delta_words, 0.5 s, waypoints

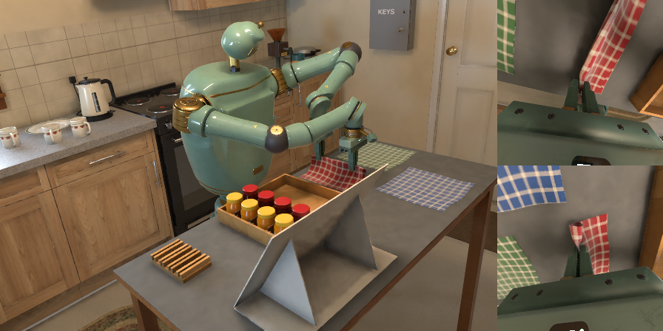R 315 644 1374, 0 100 1, -70 1 -72, 2. L 216 643 1491, 1 100 -1, -69 1 -73, 9. Base. Camera 716, -4 40 91, 100 9 0

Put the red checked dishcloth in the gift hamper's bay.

R left 42 up 112 near 72 cw 2 close 1 L left 47 up 110 near 73 cw 2 close 2 B500500500
